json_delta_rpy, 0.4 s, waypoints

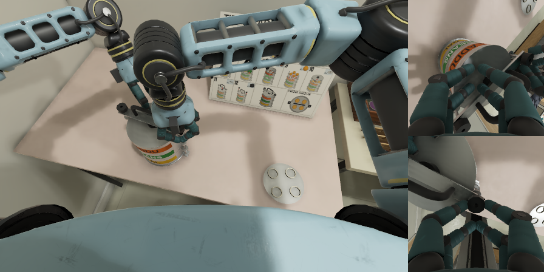R 319 62 194, -1 -1 -100, 15 -99 0, 21, tips 18 -18 130, 19 19 131, -19 6 127, -19 -6 127. L 420 150 175, -42 -32 -85, -68 -51 52, 4, tips 19 10 131, 19 -10 131, -19 -10 131, -19 10 131. Base. Head 0 63. Camera 116 1 575, 45 0 -89, 0 -100 0

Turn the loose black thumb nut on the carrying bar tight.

{"right": {"position": {"x": 2.9, "y": -7.5, "z": 0.7}, "rotation": {"roll": 0.0, "pitch": 0.0, "yaw": 23.1}, "grip": 0.26, "thumb": {"thumb_x": 0.0, "thumb_y": -5.0, "thumb_z": 0.2}, "index": {"index_x": 0.0, "index_y": 4.5, "index_z": 0.1}, "middle": {"middle_x": 0.0, "middle_y": 4.5, "middle_z": 0.1}, "ring": {"ring_x": 0.0, "ring_y": -4.6, "ring_z": 0.1}}, "left": {"position": {"x": -0.5, "y": 0.0, "z": -4.0}, "rotation": {"roll": 0.0, "pitch": 0.0, "yaw": 0.1}, "grip": 0.09, "thumb": {"thumb_x": 0.2, "thumb_y": 0.4, "thumb_z": 0.3}, "index": {"index_x": 0.0, "index_y": -5.7, "index_z": 2.0}, "middle": {"middle_x": 0.0, "middle_y": -12.9, "middle_z": 3.9}, "ring": {"ring_x": 0.0, "ring_y": 0.4, "ring_z": 0.1}}, "base": {"forward": -0.1, "left": -0.1, "turn_left": 0.0}, "head": {"pan": -0.1, "tilt": -0.1}}
